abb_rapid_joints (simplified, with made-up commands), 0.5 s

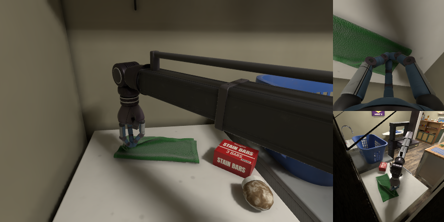R joints 54 215 215 0 -90 -36, 561 -703 907, 0 1 -100, 95 -30 0, 1, tips 0 -2 147, 4 7 147, -13 8 142. Torso joints 673. Camera 518 -137 1270, -12 -91 -39, -99 13 1
MoveAbsJ [54.0,215.1,215.1,0.0,-90.3,-36.4], v10, fine, tool0;
g_MoveTo 1.0;
Set_thumb [0.0,-1.9,147.1];
Set_index [4.5,6.9,147.3];
Set_middle [-12.9,8.2,142.5];
Set_torso [673.4];

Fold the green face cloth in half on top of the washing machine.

MoveAbsJ [56.8,255.0,254.9,0.2,-89.9,-15.3], v400, fine, tool0;
g_MoveTo 10.1;
Set_thumb [0.0,16.6,135.4];
Set_index [-16.6,-9.9,130.7];
Set_middle [-3.3,2.2,136.6];
